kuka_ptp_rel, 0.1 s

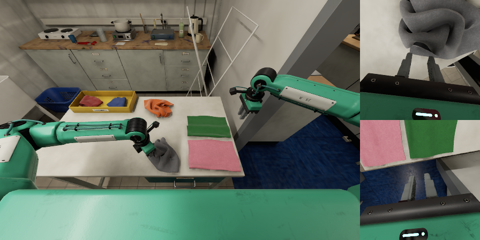R joints 84 61 -88 112 -95 88 -40, 535 -319 1045, 1 -1 -100, 100 0 1, 20. L joints 64 47 -91 130 64 -86 37, 386 162 925, -1 -1 -100, -73 -69 1, 34. Torso joints 733. Base. Head 0 52. Camera 131 -1 1517, 62 0 -79, 0 -100 0

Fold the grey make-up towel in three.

L: PTP_REL {A1 -0.67, A2 -0.04, A3 -0.40, A4 -0.21, A5 -1.16, A6 0.18, A7 0.76}
